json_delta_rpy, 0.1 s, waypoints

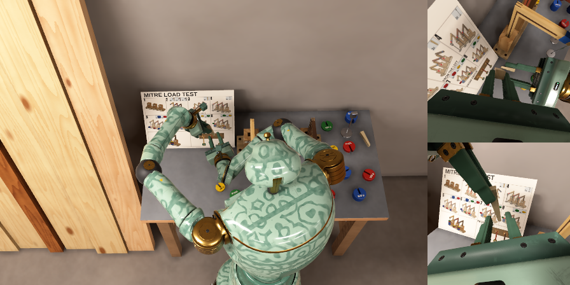R 500 -29 218, 94 -27 -20, -20 -93 30, 29. L 528 -13 265, -6 -54 -84, -98 19 -5, 18. Base. Camera -400 399 1961, 44 -21 -87, -50 -87 -5

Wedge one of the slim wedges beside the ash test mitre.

{"right": {"position": {"x": -28.2, "y": -11.8, "z": 13.1}, "rotation": {"roll": 0.0, "pitch": 0.1, "yaw": -0.2}}, "left": {"position": {"x": -4.5, "y": -6.1, "z": -19.8}, "rotation": {"roll": 2.2, "pitch": 0.1, "yaw": -0.5}, "grip": 0.00}, "base": {"forward": 0.0, "left": -0.6, "turn_left": 0.0}}
